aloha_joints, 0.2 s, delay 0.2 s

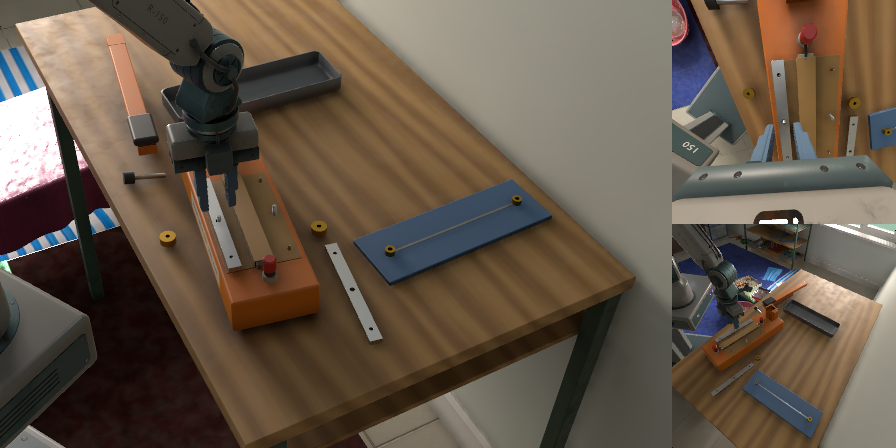R joints 55 14 33 129 -13 39 -63, 390 -172 110, 1 0 -100, 76 -65 1, 26. Torso joints 451. Base. Camera -326 -757 909, 64 36 -68, 52 -86 4
[0.966, 0.252, 0.569, 2.254, -0.225, 0.675, -1.099, 0.24, 0.451, 0.000, 0.000, 0.000]

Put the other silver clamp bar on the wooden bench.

[0.919, 0.307, 0.532, 2.269, -0.292, 0.620, -1.044, 0.24, 0.451, 0.000, 0.000, 0.000]
